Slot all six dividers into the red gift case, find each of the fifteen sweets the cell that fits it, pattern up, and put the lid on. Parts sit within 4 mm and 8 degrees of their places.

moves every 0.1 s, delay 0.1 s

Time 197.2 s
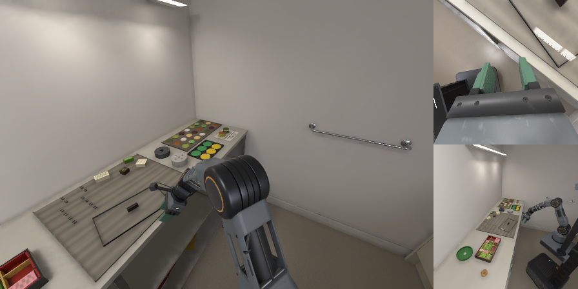C531 R446647357440578484474500597047e507555306 E482531

B500500478
B501500490
R499500499 B507500498
B519500501
B534500501
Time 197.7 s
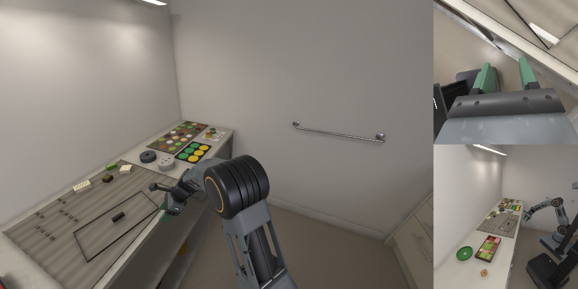C531 R445647357440578484474500597047e507555307 E482531

B548500500
B557500500
B560500500
B558500500
B552500500
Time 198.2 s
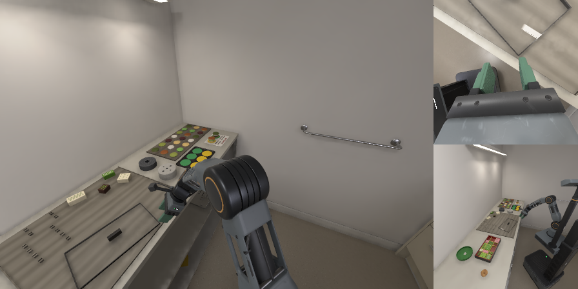C531 R445647357440579484474500597047e507555306 E482531

B542500500
B527500500
B512500501
B504500506
B505500516
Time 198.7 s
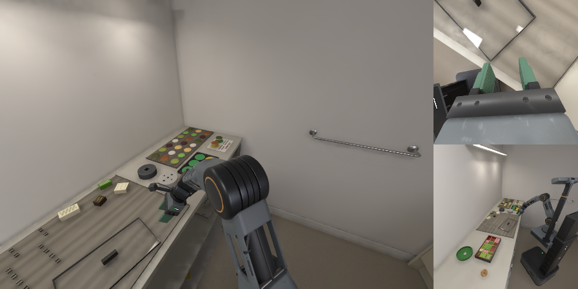C531 R445647357440579484474500597047e507555306 E482531

R500500501 B510500529
R499501501 B515501541
B519501551
R499500499 B522501559
B525502565
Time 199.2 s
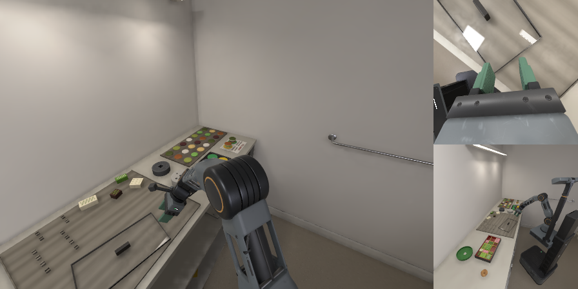C531 R445647357440578484474500597047e507556306 E482531

B528502573
R499500500 B530502578
R499500500 B531502580
B531503582
B531503582
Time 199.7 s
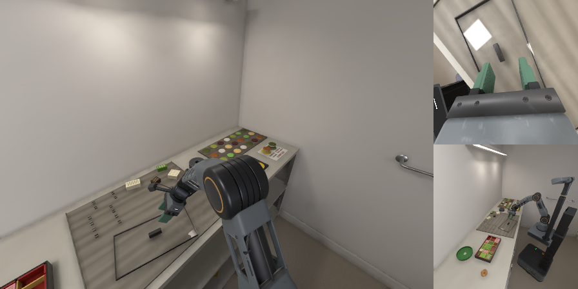C531 R445647357440579484474500597047e507555306 E482531

B531503580
B530502575
B527502571
B525502565
B522502559
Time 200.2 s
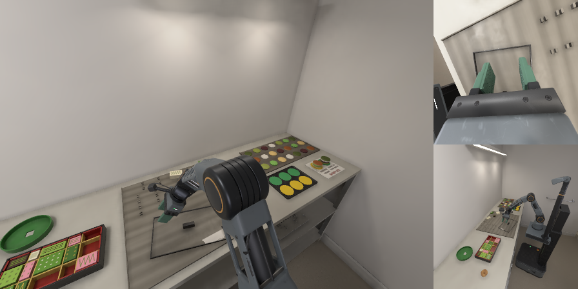C531 R445647357440579484474500597047e507555306 E482531

B519502549
R501500500 B515501538
B511501527
R501500501 B506501516
R502500501 B503501508
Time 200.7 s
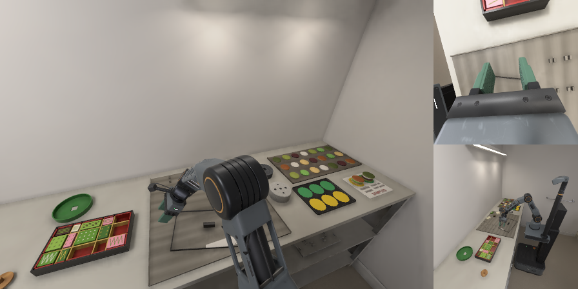C531 R445647357440579484474500597047e507555306 E482531

B503501502
B505501501
hold
hold
hold
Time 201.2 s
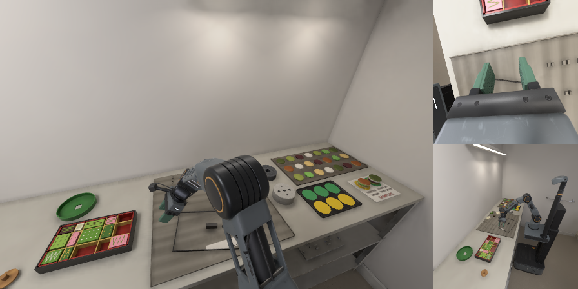C531 R445648357440579484474500597047e507555306 E482531

R500499500
hold
hold
hold
B500500500 E500505
E501517
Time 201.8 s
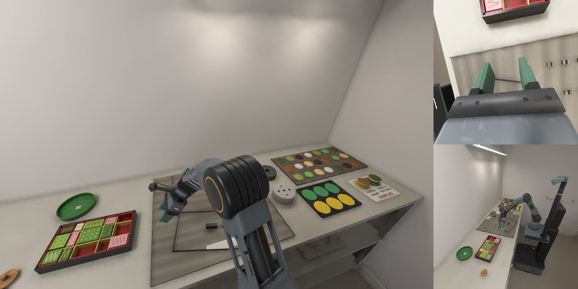C531 R445647357440579484474500597047e507555306 E482531

E501527
E501525
hold
hold
hold
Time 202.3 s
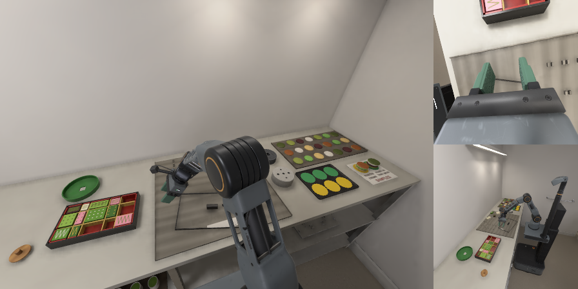C536 R446645358440579484475500597047e507553307 E482537

hold
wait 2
R505500506499503498500
R511500514498507496500
R519500524497512494500
R526500532496516491500
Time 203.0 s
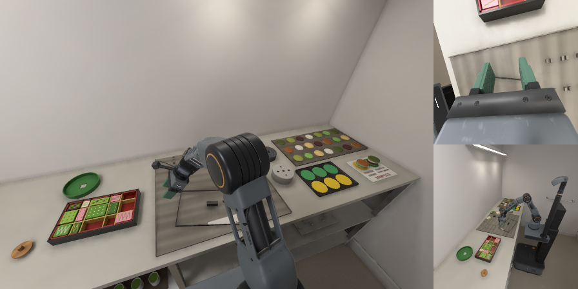C537 R448645361442580486479502598047e508553307 E482537

R533500540495520489500
R537501546494523488500
R540502549493525489500
R540502550493525489500
R541503550495525489500
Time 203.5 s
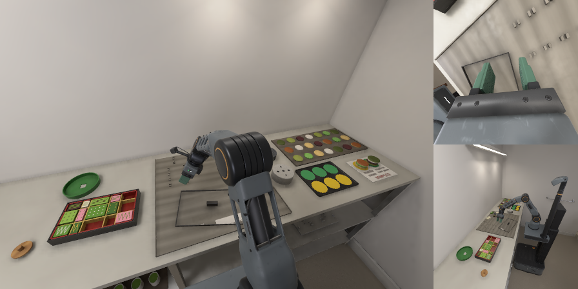C537 R465645381454588496516513598047e512556314 E482537

R541504550496525489500
R541505550497525490500
R541506550498525490504
R540505550499526491500
R540505550500526491507
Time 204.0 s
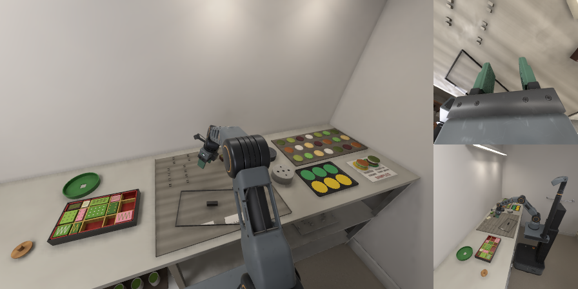C537 R487647406471596506559513580047e516566326 E482537

R540505549501527492500
R539505547501526492500
R534506541501522494500
R527507534501517495500
R517509522501510497500
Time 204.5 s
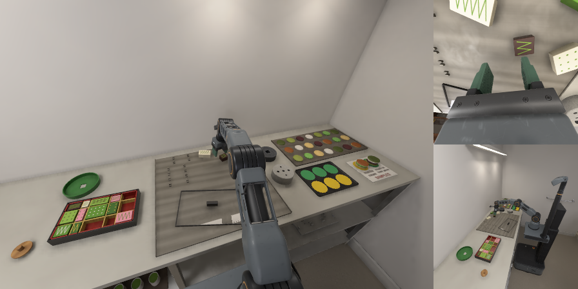C537 R508650430489598515589503546054e521584339 E482537

R509510511501504498503
R503507504
R501502501500500500500
hold
R500500500
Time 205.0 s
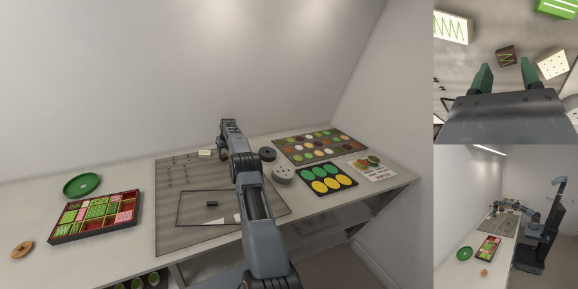C537 R513653436494598516593500537057e522594343 E482537

hold
hold
hold
R499507502500497500500
R499514503500493500500
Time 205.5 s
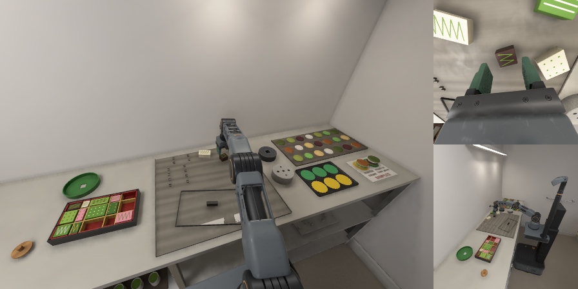C537 R513653436493598516593500537057e522595344 E482537

R499520504500491500500
R499518504500492500497
R499516502500495500496
R500512501
R500507500
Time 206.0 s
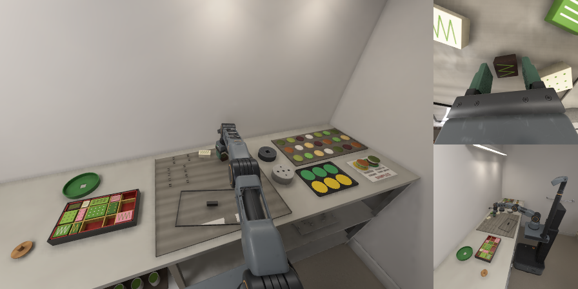C537 R512662437492599515588500548057e522603346 E482537

hold
R500500500500500500497
hold
R500499500500500500497
hold
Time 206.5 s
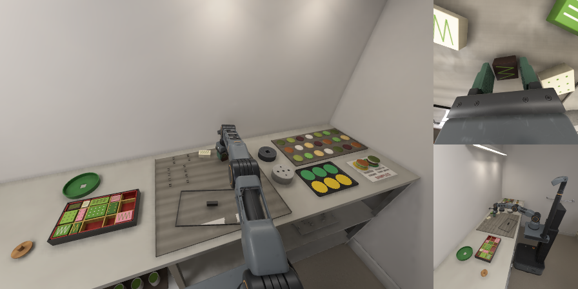C537 R512663437491598515588500548047e522603346 E482537

R500500500500500500497
hold
R500500500500500500497
hold
R500500500500500500497
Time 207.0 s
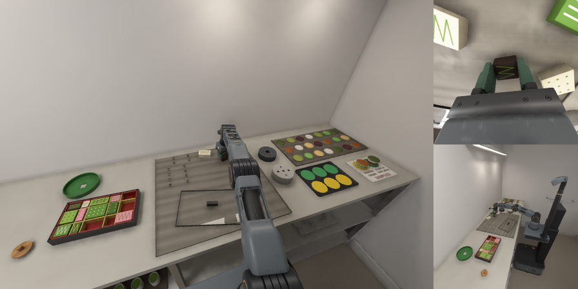C537 R512663437491599515588500548042e522603346 E482537

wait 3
R500492500
R499483499
R496473496
R489472491500499500500
R475478479500494500500
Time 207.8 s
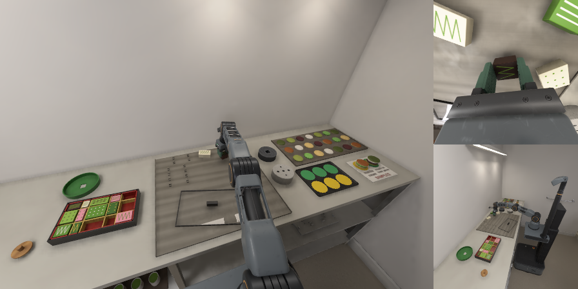C537 R512658437491598515588500548041e522600345 E482537

R461489468500489499500
R453496460499486499500
R451499459499484500500
R451500458499484500500
R451500458499484500500
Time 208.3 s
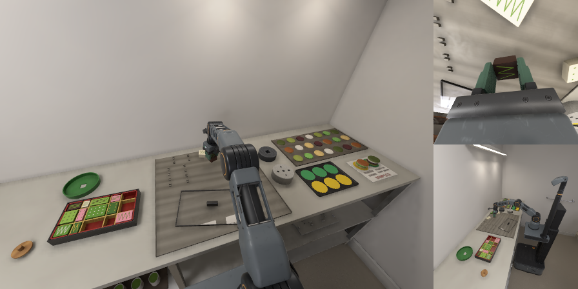C537 R492651422490599513577500564041e514579335 E482537

R451500458499484500500
R451500459500484500500
R451500459500485500500
R451500459499485499500
R451500459499484499500
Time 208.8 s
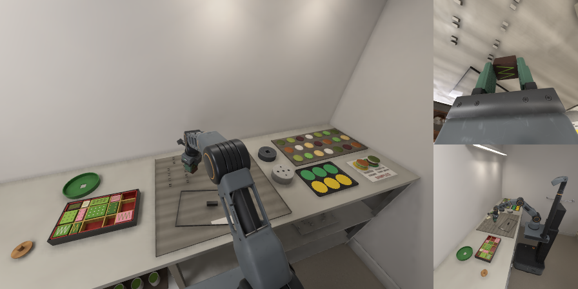C537 R466651401487599509556500583041e503568324 E482537

R451499459499484500500
R451499458499484500500
R451499459500484500500
R451500459500485500500
R451500459500485500500
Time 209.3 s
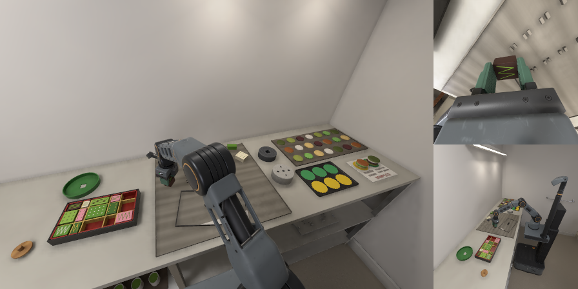C537 R440651380486599505530500595041e493566315 E482537

R451500459499484500500
R451499458499484500500
R452500458500485500500
R452499459500484500500
R452500460500484499500
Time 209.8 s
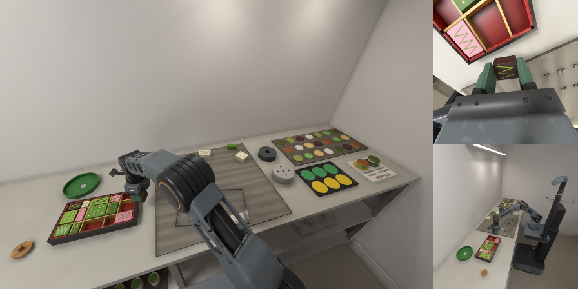C537 R414651359486599501503500600041e481569308 E482537

R454500461500485500500
R460502466500488500500
R468504473500491500500
R480508483499495500500
R490510491
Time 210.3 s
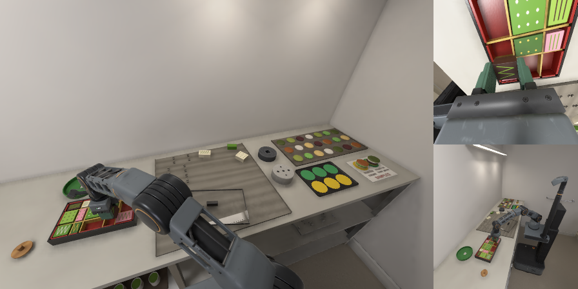C537 R392652341488599498479500598041e469579302 E482537

R496507497
hold
hold
hold
hold
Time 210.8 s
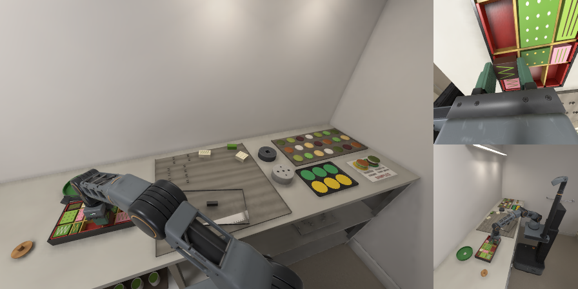C537 R389655339487599497477501597041e467582301 E482537

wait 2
R501503502
R500507503
R500510502
R500510500
R500510500
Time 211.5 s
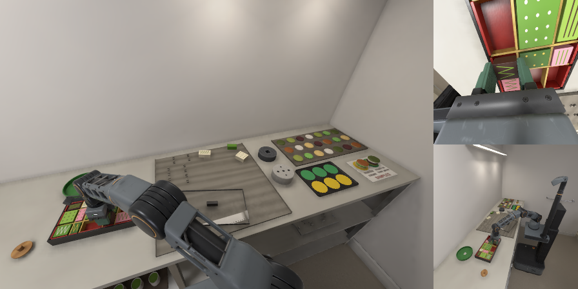C537 R389658340488599496477501597041e466583302 E482537

R500509500
R500506500
hold
hold
hold
R500499500500499501506
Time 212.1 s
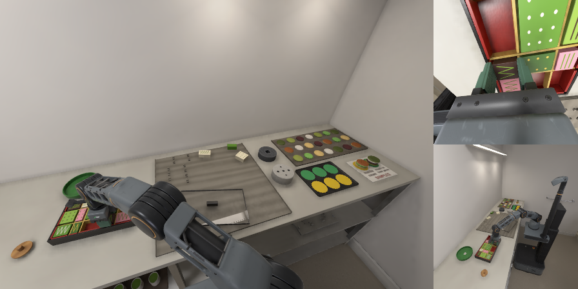C537 R389661339488599496477501597041e466585302 E482537

hold
R500500500501500500500
hold
R500500500
hold
